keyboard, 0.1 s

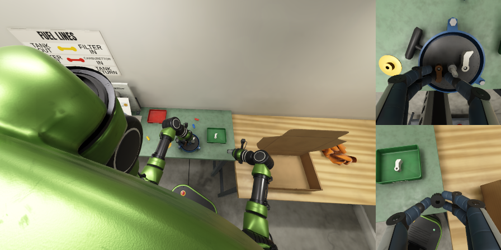R 292 880 296, 9 88 46, 99 -4 -11, 18, tips 0 -21 145, 12 15 146, -12 14 146. L -16 901 355, 0 100 0, 98 0 -18, 24, tips 0 21 145, 12 -20 146, -12 -20 147. Base. Head 33 61. Camera 954, 0 88 48, 100 0 0

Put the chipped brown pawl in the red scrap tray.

R> x15 L> x7 thumb 0 -2 0 index 0 2 0 middle 0 2 0
